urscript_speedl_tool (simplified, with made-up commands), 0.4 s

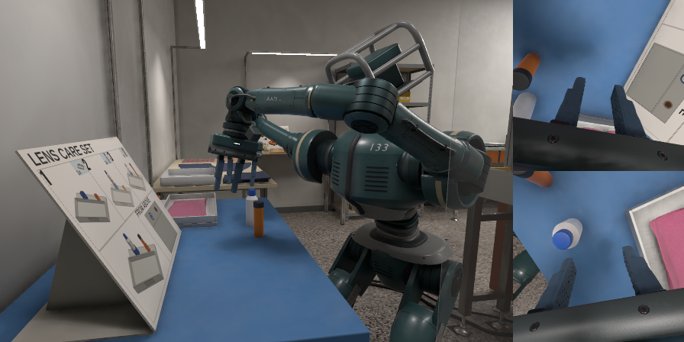R -48 169 916, -10 99 -12, -100 -9 4, 57. L -76 151 744, -20 98 -10, -93 -22 -31, 32. Base. Camera 296, 0 15 99, 100 1 0

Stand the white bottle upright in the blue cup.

right: speedl(in_tool([0.028, -0.069, -0.027, 0.12, -0.07, 0.47]), a=5)
right: rq_move(103)
left: speedl(in_tool([0.003, 0.056, -0.044, 0.00, -0.05, 0.12]), a=5)
left: rq_move(94)
set_base([0.000, 0.000, 0.000])
